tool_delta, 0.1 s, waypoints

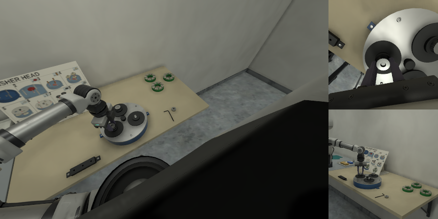R -274 504 284, 0 100 0, 5 0 100, 31. Base. Camera 603, 0 79 61, 100 0 0

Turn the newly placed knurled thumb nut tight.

R500500499500500554469 B499501500
